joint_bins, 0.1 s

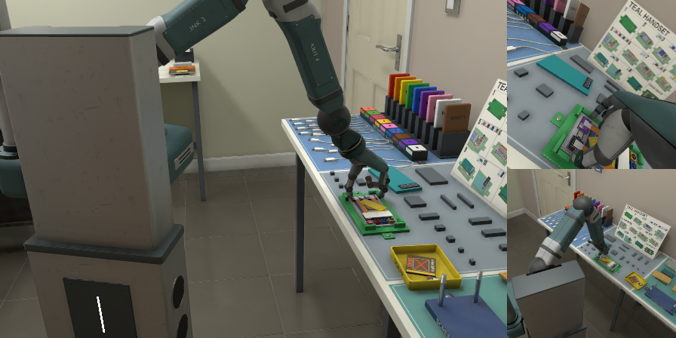R joints 63 48 110 -12 12, 329 -477 31, 9 10 -99, 31 -95 -7, 44, tips 15 6 123, 15 88 124, 6 44 72. Torso joints 678. Base. Camera -829 -454 573, 90 21 -38, 21 -98 -3

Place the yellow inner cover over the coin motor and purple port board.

128 127 128 129 128 124 128 127 127 128 128 128 128 128 128 128 128 128 128
